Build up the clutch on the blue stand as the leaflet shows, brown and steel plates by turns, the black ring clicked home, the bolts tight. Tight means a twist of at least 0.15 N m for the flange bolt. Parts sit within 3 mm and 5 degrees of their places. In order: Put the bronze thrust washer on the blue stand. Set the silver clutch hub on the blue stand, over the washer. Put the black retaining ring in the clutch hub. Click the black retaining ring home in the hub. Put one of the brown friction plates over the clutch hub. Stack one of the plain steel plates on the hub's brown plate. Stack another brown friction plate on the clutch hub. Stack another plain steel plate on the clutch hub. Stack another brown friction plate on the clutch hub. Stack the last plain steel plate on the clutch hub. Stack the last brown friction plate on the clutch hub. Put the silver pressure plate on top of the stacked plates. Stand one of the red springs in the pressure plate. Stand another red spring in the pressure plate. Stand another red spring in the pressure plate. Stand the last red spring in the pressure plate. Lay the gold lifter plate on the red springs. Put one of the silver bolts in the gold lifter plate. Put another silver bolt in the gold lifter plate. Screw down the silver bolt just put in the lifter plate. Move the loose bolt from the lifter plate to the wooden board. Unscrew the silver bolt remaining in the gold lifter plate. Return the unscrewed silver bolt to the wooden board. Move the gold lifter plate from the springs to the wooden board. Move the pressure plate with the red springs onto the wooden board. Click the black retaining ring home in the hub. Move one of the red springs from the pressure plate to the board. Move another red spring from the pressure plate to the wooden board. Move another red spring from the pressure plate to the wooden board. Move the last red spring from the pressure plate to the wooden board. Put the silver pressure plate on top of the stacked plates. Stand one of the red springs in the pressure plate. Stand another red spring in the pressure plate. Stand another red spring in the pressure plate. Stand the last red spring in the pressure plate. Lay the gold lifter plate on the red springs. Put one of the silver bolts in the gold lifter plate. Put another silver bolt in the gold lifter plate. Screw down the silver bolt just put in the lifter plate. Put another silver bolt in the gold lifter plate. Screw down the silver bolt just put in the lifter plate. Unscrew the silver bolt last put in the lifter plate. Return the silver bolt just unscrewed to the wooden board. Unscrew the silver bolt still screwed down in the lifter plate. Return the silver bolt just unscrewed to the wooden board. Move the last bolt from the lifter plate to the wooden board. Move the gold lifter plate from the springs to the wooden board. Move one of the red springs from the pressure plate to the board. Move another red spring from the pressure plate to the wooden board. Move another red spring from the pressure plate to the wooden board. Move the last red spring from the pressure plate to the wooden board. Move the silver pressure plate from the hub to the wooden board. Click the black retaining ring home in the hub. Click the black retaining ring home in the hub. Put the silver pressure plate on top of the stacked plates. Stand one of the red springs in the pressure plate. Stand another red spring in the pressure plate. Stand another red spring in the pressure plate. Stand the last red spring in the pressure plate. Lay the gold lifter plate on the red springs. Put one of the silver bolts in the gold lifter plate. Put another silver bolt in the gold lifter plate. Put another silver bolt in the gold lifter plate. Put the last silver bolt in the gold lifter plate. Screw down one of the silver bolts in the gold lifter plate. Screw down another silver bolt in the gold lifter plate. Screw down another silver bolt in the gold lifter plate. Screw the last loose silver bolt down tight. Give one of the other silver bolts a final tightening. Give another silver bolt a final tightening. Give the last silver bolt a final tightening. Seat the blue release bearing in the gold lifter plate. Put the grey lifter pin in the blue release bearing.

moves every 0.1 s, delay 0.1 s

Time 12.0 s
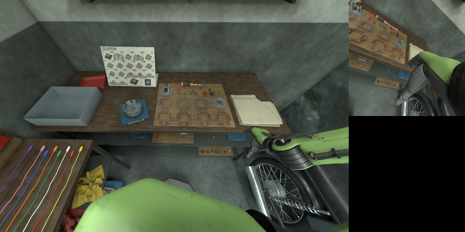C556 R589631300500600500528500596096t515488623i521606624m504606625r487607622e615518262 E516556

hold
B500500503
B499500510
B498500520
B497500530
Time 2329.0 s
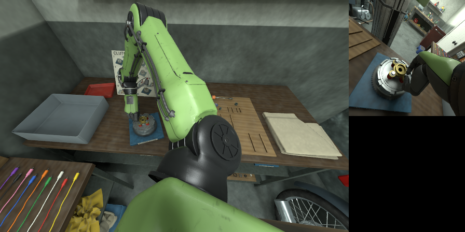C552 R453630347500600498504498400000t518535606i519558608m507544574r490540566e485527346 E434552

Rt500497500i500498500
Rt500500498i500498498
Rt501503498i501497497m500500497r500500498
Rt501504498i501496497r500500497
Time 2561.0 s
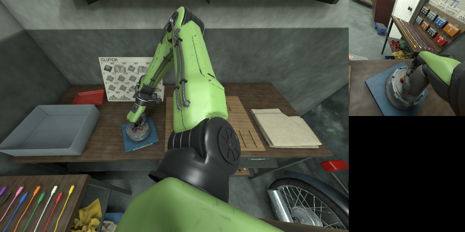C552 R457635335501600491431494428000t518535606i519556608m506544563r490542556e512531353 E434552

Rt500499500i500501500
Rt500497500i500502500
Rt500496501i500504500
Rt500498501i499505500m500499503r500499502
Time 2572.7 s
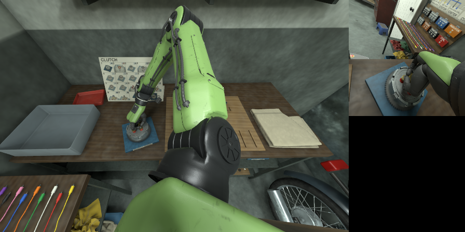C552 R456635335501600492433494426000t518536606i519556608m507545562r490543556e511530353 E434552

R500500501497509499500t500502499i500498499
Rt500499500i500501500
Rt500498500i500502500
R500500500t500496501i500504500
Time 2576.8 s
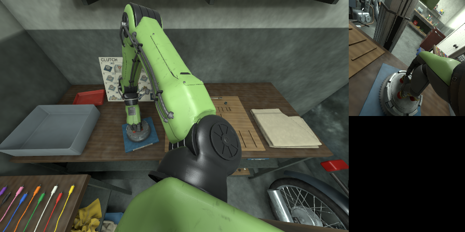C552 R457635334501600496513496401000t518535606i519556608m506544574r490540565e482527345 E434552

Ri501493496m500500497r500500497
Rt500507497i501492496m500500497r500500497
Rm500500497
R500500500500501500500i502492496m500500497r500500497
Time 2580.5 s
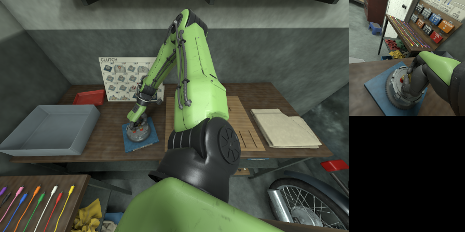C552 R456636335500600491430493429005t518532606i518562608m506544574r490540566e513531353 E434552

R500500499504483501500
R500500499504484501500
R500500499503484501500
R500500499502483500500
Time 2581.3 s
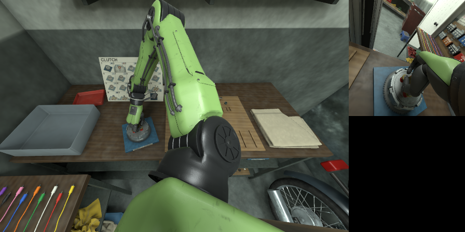C552 R457635335500600500473500404005t518532606i518562608m506544574r490540566e496526350 E434552

R500499499499483500500
R500500499498484500500
R501500500497484500500
R500500500497485500500
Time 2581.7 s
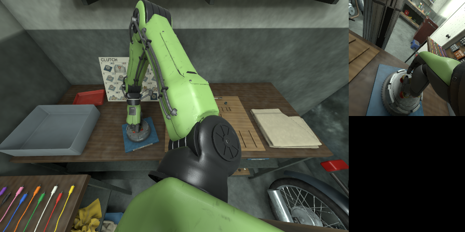C552 R457635334500600498498498400005t518532606i518562608m506544574r490540566e487526347 E434552

R500500499498491500500
hold
hold
Rt500504501i501495500
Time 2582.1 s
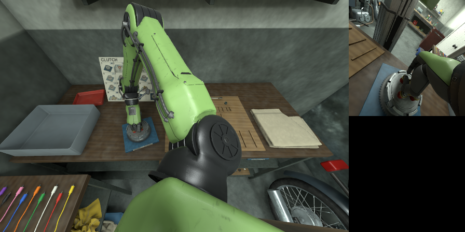C552 R457635334500600496512496401005t518532606i518562608m506544574r490540566e483527345 E434552

Ri501494500
hold
Rt499502500i500494500
R500500500t499497499i500494499
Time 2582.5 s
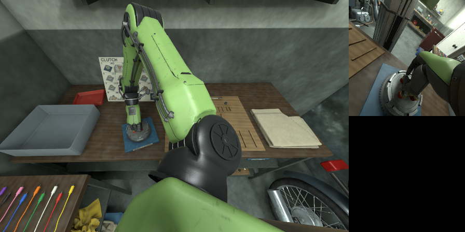C552 R457635334500600496512496401000t518535607i519557608m506544574r490540566e483527345 E434552

Rt500499498i501497498
Rt500503497i501495496m500500498r500500498
Rt501507497i502493495m500500497r500500497
Rm500500497
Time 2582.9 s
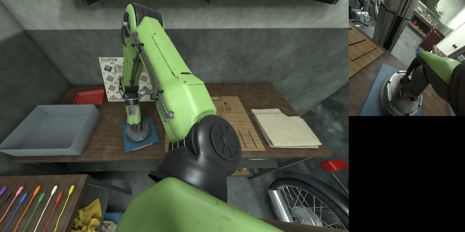C552 R457635334500600496512496401000t518534606i519555609m506544574r490540566e483527345 E434552

Rt501508497i502491495m500500497r500500497
Rm500500497r500500497
R500500500501506500500m500500497
R500500500503513500500m500500497r500500497
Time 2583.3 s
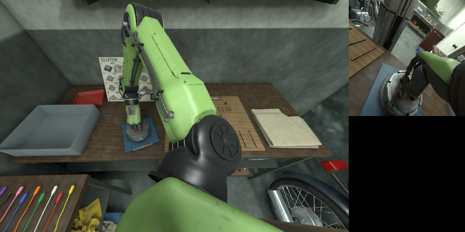C552 R457635334500600496512496401000t518535606i521555609m506544570r490540562e483527345 E434552

R500500501503516500500t500505498i499493496m500500497
R500501501502516500500m500500497r500501497
R500501501501516500500t501506497m500500497
R499500501501516500500t501507496i502492495m500500497r500501498
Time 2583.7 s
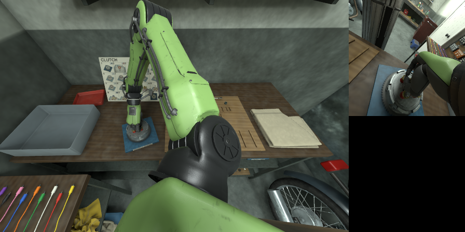C552 R457635334500600499491499400000t518535606i519555609m506544566r490540559e489526348 E434552

R499500502500516500500t501508496i502491495m500501498r500501498
R499500502499517500500
R500500502499517500500m500501499r500501499
R500501502498516500500r500501500
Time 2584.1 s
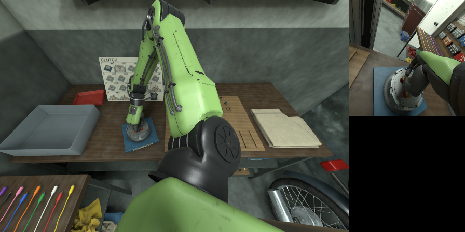C552 R457635334500600499467499406000t518535606i520555609m506545563r490542556e498526350 E434552

R500501502497516499500
R500500502497516499500
R499500502496516499500
R500501502496516499500
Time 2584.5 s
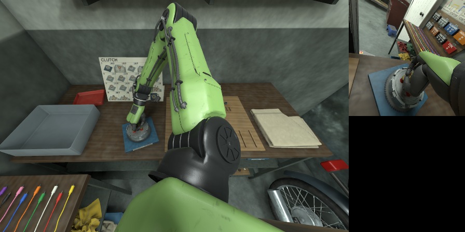C552 R457635335500600496445497416000t518535606i520555609m506545562r490543556e507529353 E434552

R500501502495516498500
R500501502495514498500t501506497i501493496
R499501502496509499500t500502499i500498499
Rt500499500i500501500
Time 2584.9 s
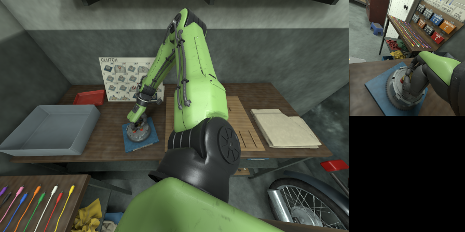C552 R457636335501599489427493432000t518535606i520555609m506545562r490543556e514532354 E434552

Rt500497500i500502500
R500500501t500495502i500504500
Rt500496500i500504500
Rt500499500i499505500m500499502r500499502
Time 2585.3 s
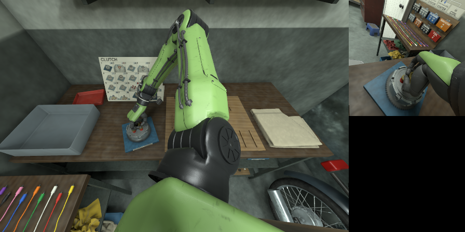C552 R457635335501599487425492434003t518533606i520557609m506545562r490543556e515532354 E434552

Rt500501499i499503499m500499507r500499505
Rm500499508r500499505
Ri499500499m500499507r500499506
Rm500500505r500499505
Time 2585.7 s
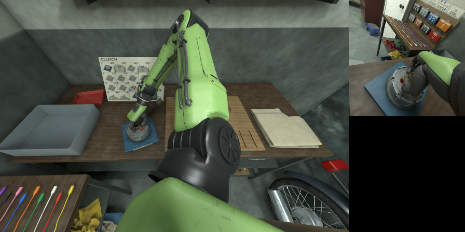C552 R457635335501599487425492434005t518532606i519562608m506544568r490542560e515532354 E434552

Rr500499504
Rm500500502
R500500500501499500500
R500500499503493501500m500500501
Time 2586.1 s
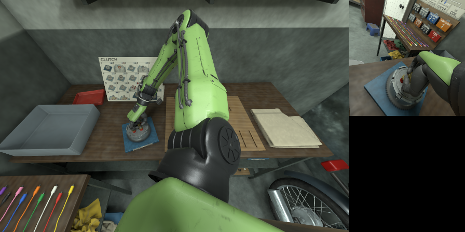C552 R457635335501599487425492434005t518532606i518562608m506543573r490540565e515532354 E434552

R500499499505487502500
R500499499505485502500
R500500499504485501500
R500500498504484501500
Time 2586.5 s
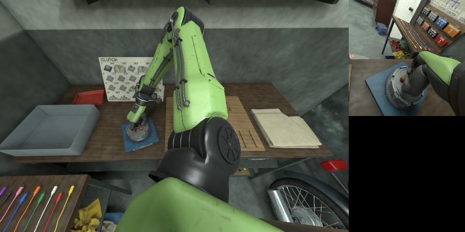C552 R457635335500600493437495423005t518532606i518562608m506543574r490540566e510530353 E434552

R500500499504484501500
R500500499503484501500
R500500499502484500500
R500500499501484500500
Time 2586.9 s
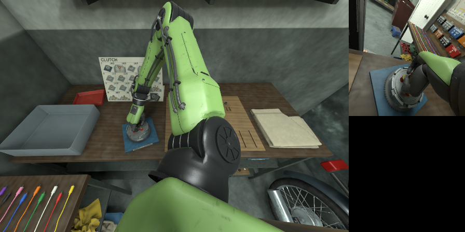C552 R457635335500600498457498410005t518532606i518562608m506543574r490540566e502527351 E434552

R500500499501484500500
R500500499501484500500
R500499499500484500500
R501499500499484500500
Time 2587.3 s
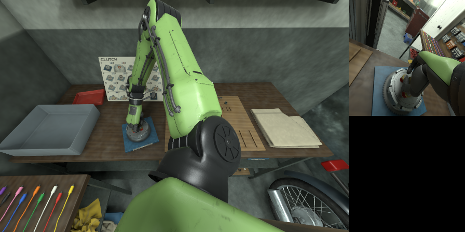C552 R457635334500600500480500402005t518532606i518562608m506543574r490540566e493526349 E434552

R500500500498484500500
R500500500498484500500
R500500500497485500500
R500500499498491499500
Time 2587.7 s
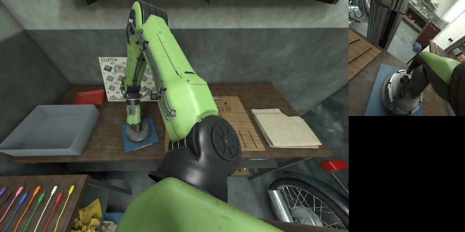C552 R457635334500600497505497400005t518532606i518562608m506543574r490540566e485526346 E434552

hold
R501500500500500500500
R501500500t500504500i501496500
Ri501495500
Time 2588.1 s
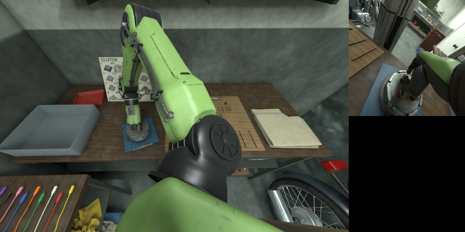C552 R457635334501600496513496401005t518532606i518562608m506543574r490540566e482527345 E434552

Rt500504500
Rt500501500i500495500
Rt500497500i500495500
Rt500498499i500499499
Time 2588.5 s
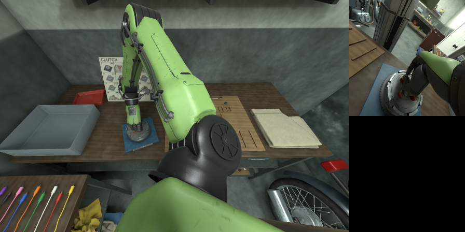C552 R457635334500600496513496401000t518535606i519557608m506543574r490540566e482527345 E434552

Rt500502498i500497497m500500499r500500499
Rt500506497i501495496m500500497r500500497
Rt500507497i501493496
Rm500500497r500500497
